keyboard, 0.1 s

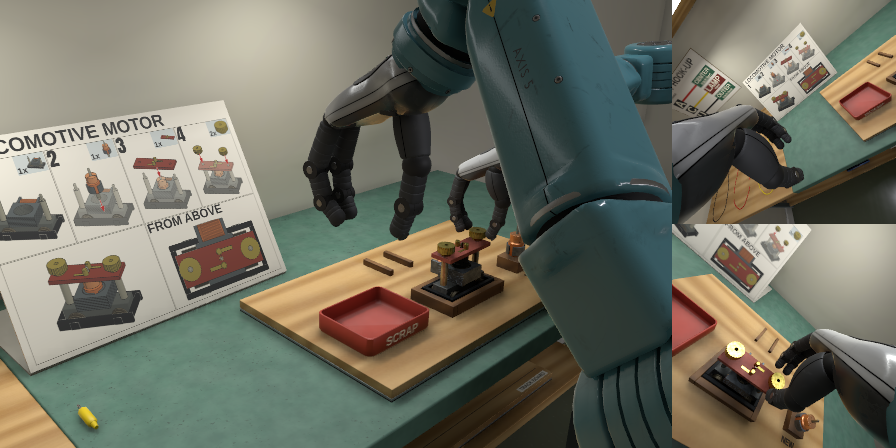R 213 353 912, 0 100 -1, -66 1 75, 33, tips 15 23 124, 24 71 126, 6 71 125. L 31 190 516, 0 100 0, 79 0 -61, 42, tips 15 -19 125, 23 -75 126, 6 -76 126. Base. Camera 472, 0 36 93, 100 -1 0

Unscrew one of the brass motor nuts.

R> d1 f1 e12 x1
